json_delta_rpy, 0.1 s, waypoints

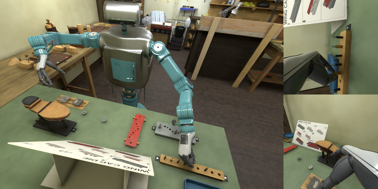R 492 -264 1045, -5 57 -82, 100 9 0, 96, tips 15 -12 123, 21 106 124, 4 106 125. L 683 521 901, 29 61 -74, -94 34 -9, 0, tips 15 -35 124, 17 -55 126, 7 -44 68. Base. Camera 953 332 1478, -73 -16 -66, -26 97 6

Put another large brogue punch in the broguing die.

{"right": {"position": {"x": 0.3, "y": 0.1, "z": 0.5}, "rotation": {"roll": -0.1, "pitch": -0.8, "yaw": 0.2}, "thumb": {"thumb_x": 0.0, "thumb_y": 0.1, "thumb_z": 0.0}, "index": {"index_x": 0.0, "index_y": -0.1, "index_z": 0.0}}, "left": {"position": {"x": -7.1, "y": -12.2, "z": 20.0}, "thumb": {"thumb_x": 0.9, "thumb_y": -8.8, "thumb_z": -2.9}, "index": {"index_x": 0.4, "index_y": 8.2, "index_z": -2.8}, "middle": {"middle_x": 0.0, "middle_y": 0.0, "middle_z": -2.4}}, "base": {"forward": 0.0, "left": 0.6, "turn_left": 0.0}}
